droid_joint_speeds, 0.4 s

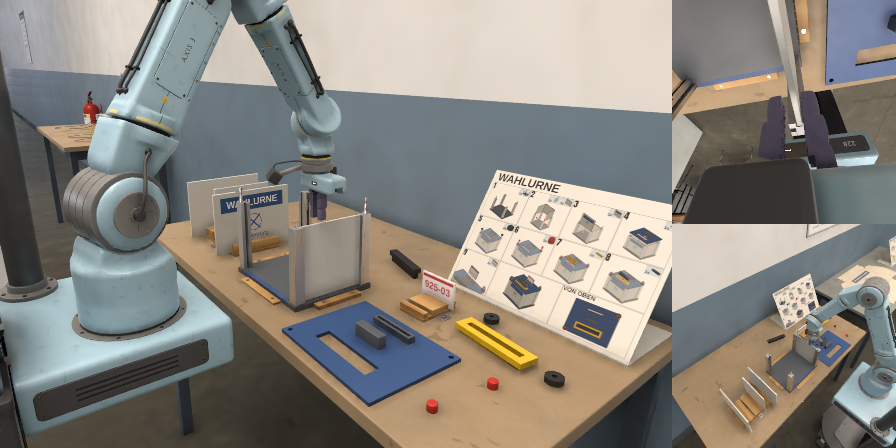R joints -12 25 -3 123 -7 38 -2, 464 69 1007, 0 0 -100, 0 -100 0, 14. Torso joints 588. Camera -97 -738 1297, 58 76 -31, 80 -60 1

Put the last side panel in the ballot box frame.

[-0.36, 0.05, 0.01, -0.20, -0.06, 0.18, 0.34, 0.69, 0.000]
